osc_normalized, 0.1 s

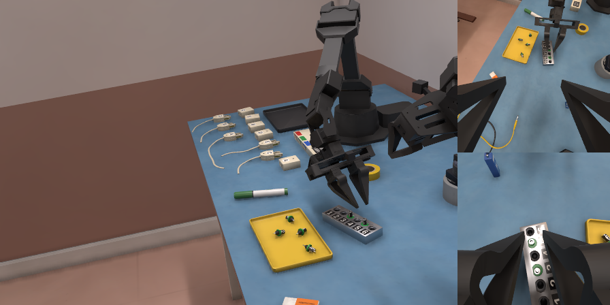R 269 37 73, -16 64 -75, 98 22 -2, 22. L 270 249 279, 21 -59 -78, -95 -30 -3, 66. Camera 627 898 614, -11 -91 -40, -97 18 -14

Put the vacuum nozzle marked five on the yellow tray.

[-0.005, 0.001, -0.026, -0.001, 0.004, -0.003, 0.34, 0.000, 0.000, 0.000, 0.000, 0.000, 0.000, -1.00]
